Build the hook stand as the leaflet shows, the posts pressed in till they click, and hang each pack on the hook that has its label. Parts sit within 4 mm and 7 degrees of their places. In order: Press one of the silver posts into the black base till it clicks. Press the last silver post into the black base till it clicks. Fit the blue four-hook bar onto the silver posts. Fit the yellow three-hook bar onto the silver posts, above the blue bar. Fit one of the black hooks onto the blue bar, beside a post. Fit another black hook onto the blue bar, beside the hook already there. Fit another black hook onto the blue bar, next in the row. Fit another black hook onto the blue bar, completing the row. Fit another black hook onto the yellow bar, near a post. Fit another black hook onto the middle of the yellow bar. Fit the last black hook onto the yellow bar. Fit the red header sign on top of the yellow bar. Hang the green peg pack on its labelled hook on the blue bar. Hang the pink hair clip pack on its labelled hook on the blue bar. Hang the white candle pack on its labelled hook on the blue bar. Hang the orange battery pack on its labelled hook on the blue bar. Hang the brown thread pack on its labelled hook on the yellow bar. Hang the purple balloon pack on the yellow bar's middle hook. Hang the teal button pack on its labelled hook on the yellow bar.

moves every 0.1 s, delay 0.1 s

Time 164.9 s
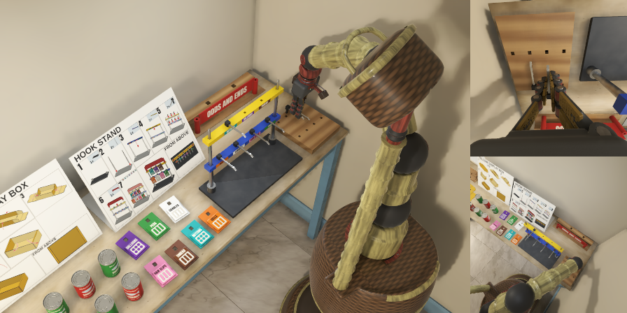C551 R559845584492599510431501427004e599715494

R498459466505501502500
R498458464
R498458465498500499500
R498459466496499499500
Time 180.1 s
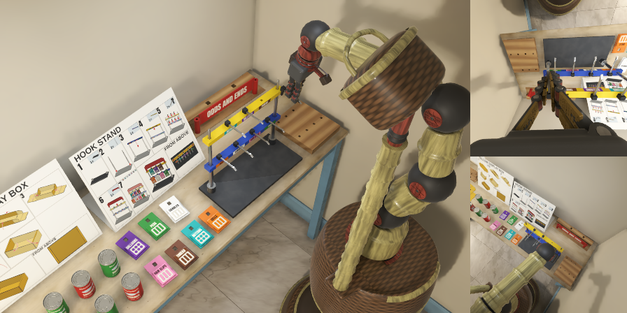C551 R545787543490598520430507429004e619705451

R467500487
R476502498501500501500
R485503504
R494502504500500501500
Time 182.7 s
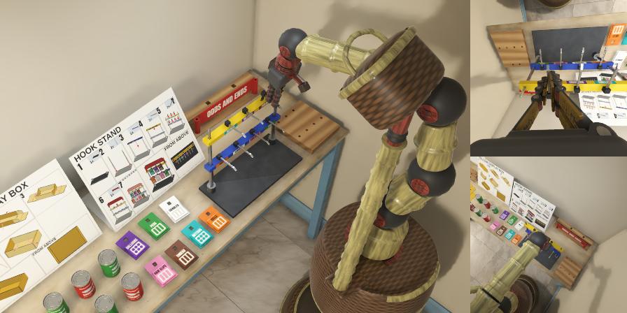C551 R532789541490597524429510430004e616705456

R500504501
R501503499
R502501499
R501501498
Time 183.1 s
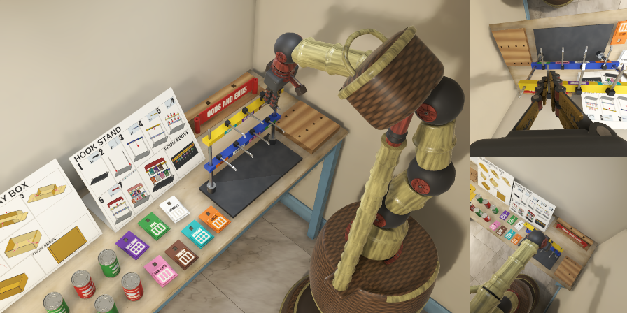C551 R531791541491596526429512431004e616705456

R500501498
R500501498499500500500
R501501497498499501500
R502501497497499502500
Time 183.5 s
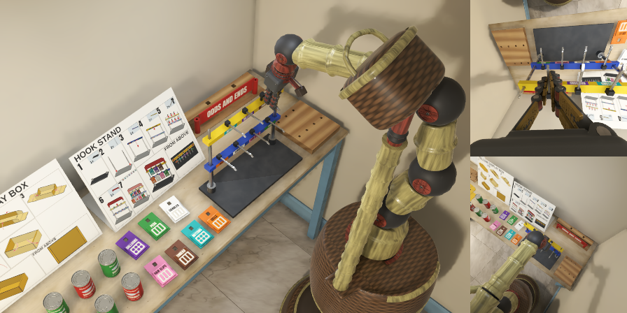C551 R531791540491596526429512431004e616705456

R504501498496499503500
R505501500495499502500
R506500500493499500500
R503498502492499498500
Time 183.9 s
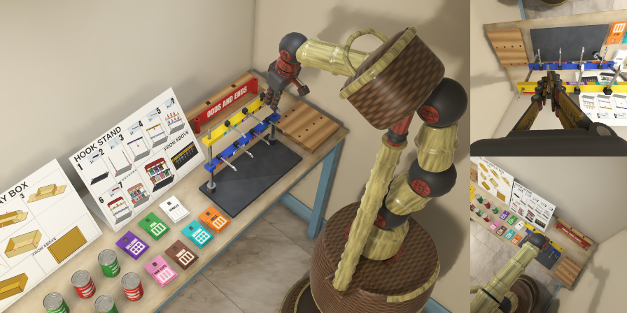C551 R531792540487597521429506429004e615705456

R502498503492499497500
R501499503493500496500
R501501503494500496500
R500502502495500497500
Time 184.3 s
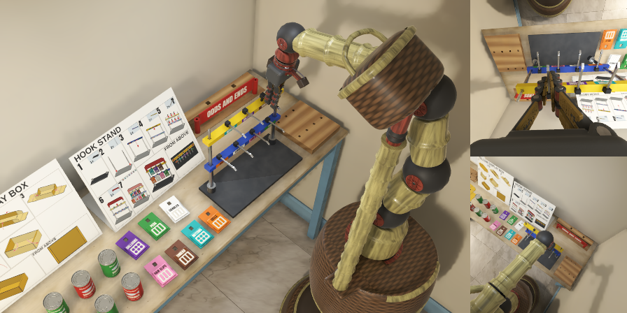C551 R531791542491599510430501428004e610704462

R501503502497500498500
R501505501
R501506501499500499500
R501507501
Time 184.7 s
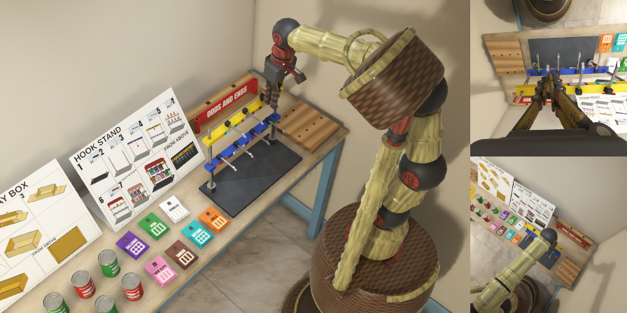C551 R531793542493600507430500428004e607705464

hold
hold
hold
hold
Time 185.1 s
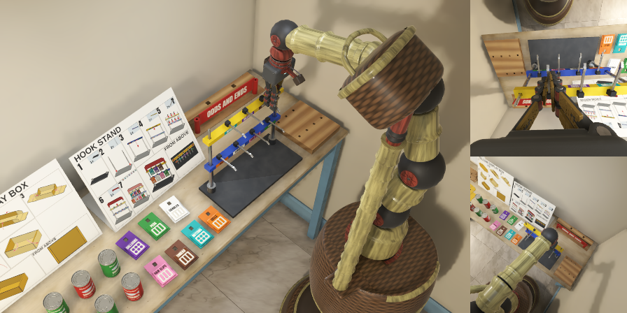C551 R531794543494600505430500428004e607705465

R501498499500500500520
hold
hold
hold
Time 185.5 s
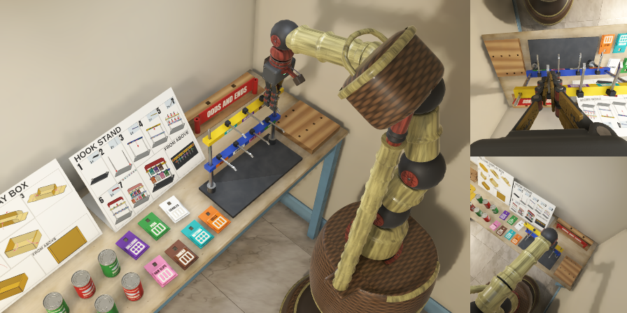C551 R531794542494600506430500428008e607705465

hold
hold
hold
R503493499
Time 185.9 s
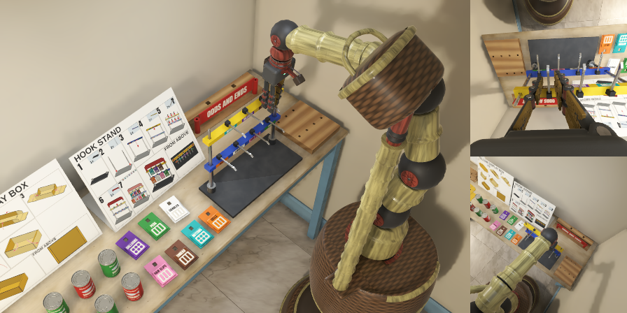C551 R531794542494600506430500428026e607705465

R505485497
R507479495500502500500
R509478494500506500500
R502480502500511500500
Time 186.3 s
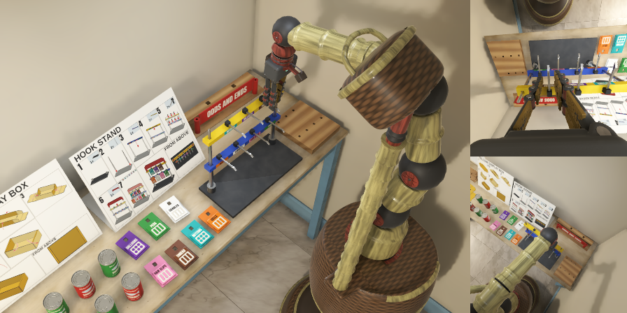C551 R533788541494600506429500430026e609704462

R492482514499516500500
R485487523498518500500
R484493525498519500500
R485501525499519500500
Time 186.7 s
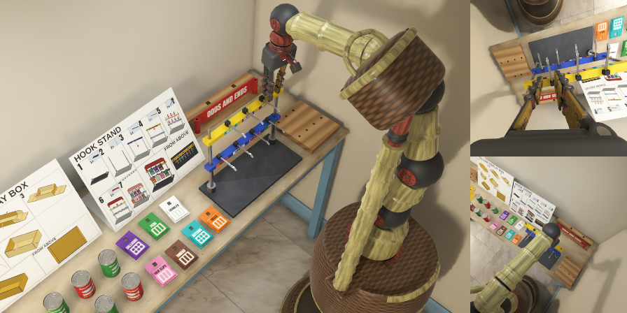C551 R528782547496600505415499448026e603705469

R485509525500519500500
R485516527500518501500
R484522528499518501500
R485524528499518501500
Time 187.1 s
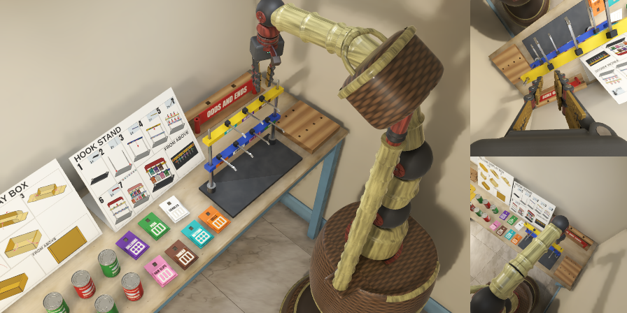C551 R521787559497600505404499473026e593708480

R485525528500519500500
R485525528500519500500
R484525528500518501500
R484525528500518501500
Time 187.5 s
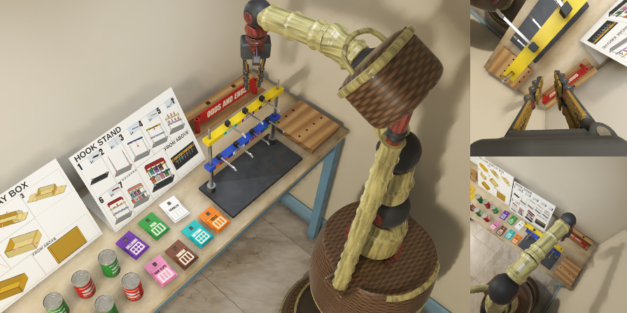C551 R514799571499600504400499501026e583714492

R485525528500518501500
R485526528499518501500
R485526528499519501500
R485528528500519501500
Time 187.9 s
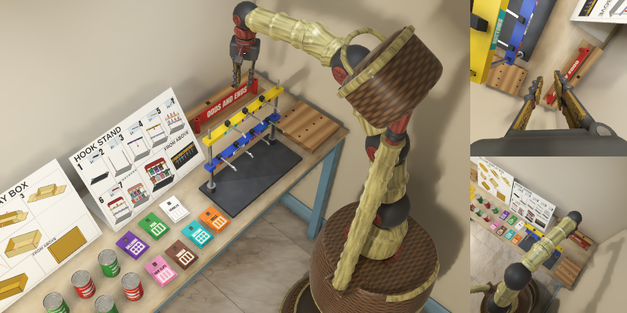C551 R507810583500600502404499528026e574722505

R484529527500518501500
R485530527500518501500
R485531527500518500500
R487530525500517500500
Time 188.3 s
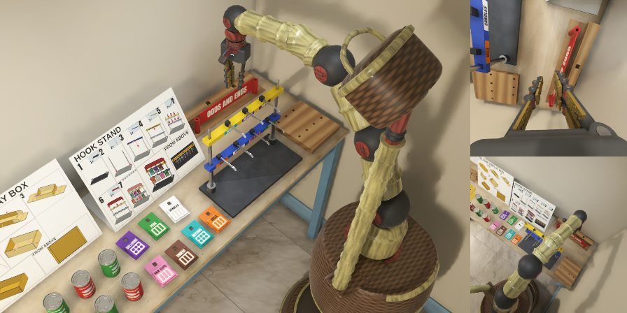C551 R500823595500600501415500553026e565734516

R489527522500515501500
R492521517500511501500
R495514511500508501500
R497507506501505501500
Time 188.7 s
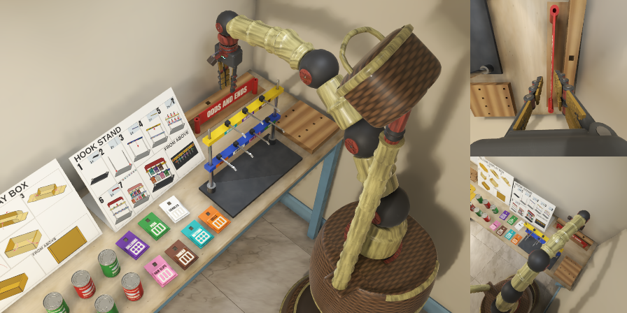C551 R495835604501600499427501569026e560744524

hold
hold
hold
hold
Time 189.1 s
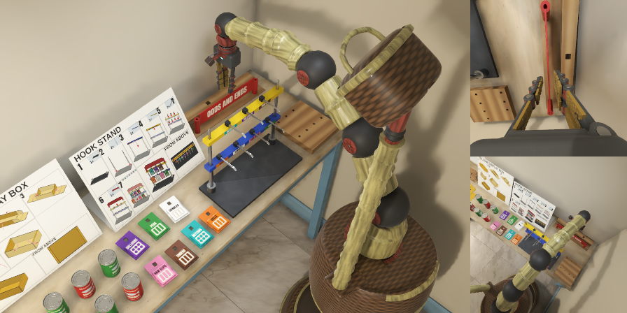C551 R494836605500600500430500571026e560744524

hold
hold
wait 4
R502508499
R502517499
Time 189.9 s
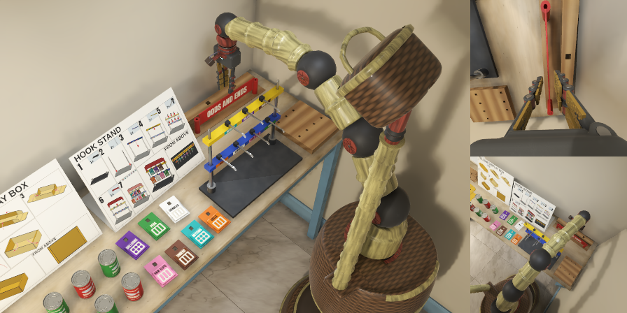C551 R494836605500600500430500571026e560744524

R501524500
R501524500
R501521499
R501513499
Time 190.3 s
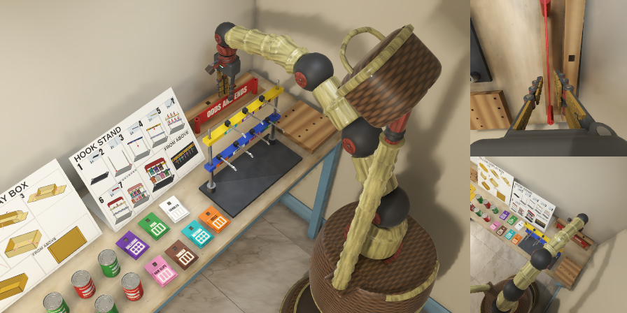C551 R494847605500600500430500571026e558747526

R501505499
R502501499
hold
hold
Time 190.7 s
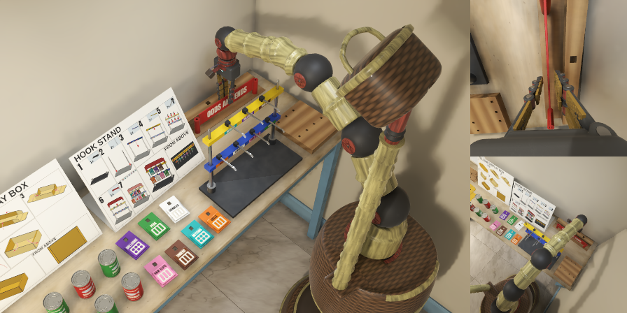C551 R494850604500600500430500571026e558748526

R501498500500499500474
hold
hold
hold
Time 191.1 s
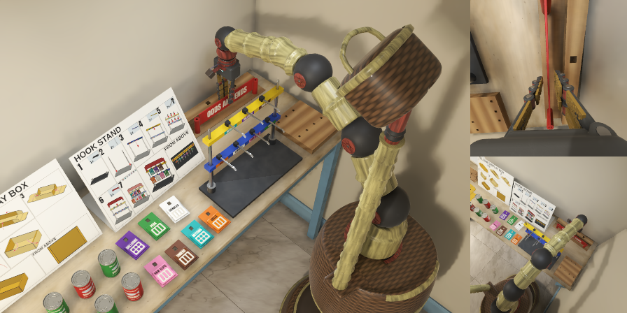C551 R494850605500600500429500570026e558748526

hold
hold
hold
hold
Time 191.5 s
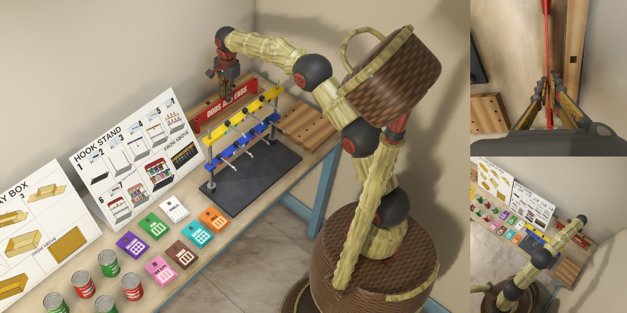C551 R494850605500600500429500570004e558748526

hold
hold
R502497500
R502490500
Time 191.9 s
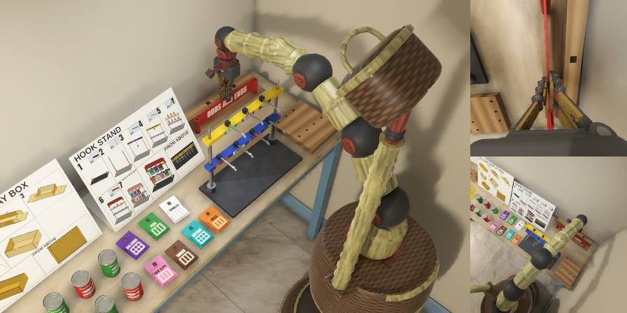C551 R494850605500600500429500570003e558748526

R502481499
R501475499
R501474499
R502473497
